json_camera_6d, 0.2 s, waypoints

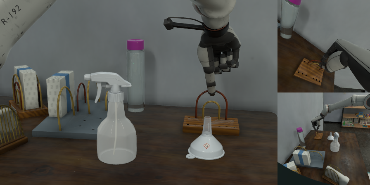R 209 -15 1096, 9 95 30, 24 -31 92, 0, tips 21 55 176, 23 77 178, 9 64 89, -14 61 79, -31 59 72. Camera 400, -1 -96 -27
{"arm": {"position": [0.209, -0.015, 1.096], "rotation": [-0.966, 0.015, 0.257, 0.240, -0.310, 0.920], "gripper": 0.000, "thumb": [0.021, 0.055, 0.176], "index": [0.023, 0.077, 0.178], "middle": [0.009, 0.064, 0.089], "ring": [-0.014, 0.061, 0.079], "little": [-0.031, 0.059, 0.072]}}

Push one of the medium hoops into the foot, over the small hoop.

{"arm": {"position": [0.209, -0.010, 1.097], "rotation": [-0.966, 0.015, 0.257, 0.240, -0.309, 0.920], "gripper": 0.000, "thumb": [0.022, 0.065, 0.173], "index": [0.025, 0.066, 0.175], "middle": [0.009, 0.064, 0.089], "ring": [-0.015, 0.061, 0.080], "little": [-0.030, 0.059, 0.073]}}
